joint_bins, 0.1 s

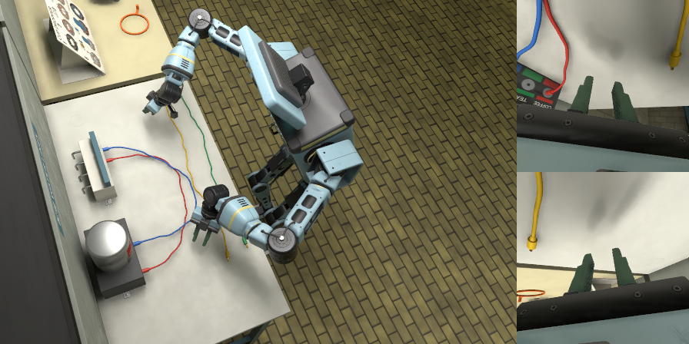R joints 127 57 -123 111 -125 76 -69, 531 -400 75, 37 -40 -84, 74 67 1, 30. L joints 113 39 -105 111 -126 92 -61, 533 244 80, 42 38 -83, -69 73 -1, 30. Torso joints 440. Base. Camera 773 802 1725, -30 -40 -87, -91 40 13

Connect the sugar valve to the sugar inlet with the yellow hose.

127 135 128 134 127 136 140 69 126 132 129 136 131 137 144 70 128 128 128 128
